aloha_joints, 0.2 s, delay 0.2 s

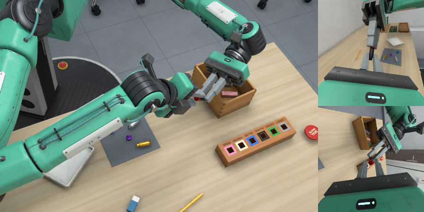R joints 49 83 -39 130 90 -50 96, 522 -295 193, 58 53 -62, 49 38 78, 23. L joints 62 -5 -52 69 -71 70 -79, 548 -265 172, -43 -86 -28, -80 50 -32, 13. Torso joints 482. Camera 472 -858 976, -4 55 -84, 97 20 9
[1.084, -0.096, -0.910, 1.203, -1.238, 1.229, -1.372, 0.12, 0.857, 1.443, -0.677, 2.262, 1.578, -0.867, 1.675, 0.21, 0.482]

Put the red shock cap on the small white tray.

[1.084, -0.096, -0.911, 1.204, -1.238, 1.229, -1.372, 0.00, 0.852, 1.448, -0.677, 2.264, 1.584, -0.856, 1.664, 0.00, 0.482]
